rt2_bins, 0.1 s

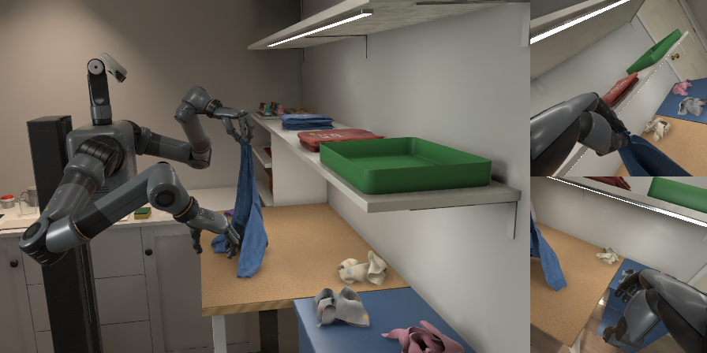R 372 -483 1030, -1 35 -94, 100 2 0, 55, tips 17 11 123, 27 82 125, 6 82 125, -16 83 121. L 502 -73 1236, 36 -19 -91, -80 44 -41, 0, tips 17 -36 124, 24 -51 125, 6 -52 126, -13 -48 121. Base. Camera 350 -1631 1463, 13 97 -22, 99 -15 -4

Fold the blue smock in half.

0 128 128 128 128 128 128 108 128 128 128 128 128 128 128 128 128 128 128 128 128 134 140 125 122 128 255 128 128 128 128 128 128 128 128 128 128 128 128 128 128 128
